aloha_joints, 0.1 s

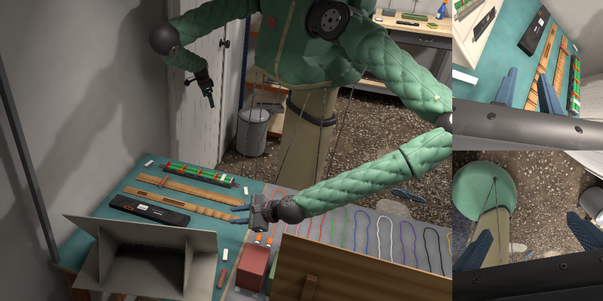R joints 83 -17 146 138 -50 -50 -121, 226 -394 86, -29 0 -96, -19 -98 6, 110. L joints 20 79 -60 107 157 -20 -72, 611 436 132, 49 -71 -50, -54 -70 47, 30. Torso joints 917. Base. Camera 1153 1152 1004, -47 -68 -57, -84 53 6
[0.352, 1.379, -1.039, 1.863, 2.741, -0.357, -1.257, 0.28, 1.451, -0.292, 2.552, 2.411, -0.881, -0.872, -2.104, 1.00, 0.917, 0.000, 0.000, 0.000]

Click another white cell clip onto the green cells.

[0.226, 1.339, -0.849, 1.759, 2.797, -0.469, -1.292, 0.28, 1.452, -0.292, 2.552, 2.412, -0.882, -0.872, -2.104, 1.00, 0.916, 0.000, 0.000, 0.000]
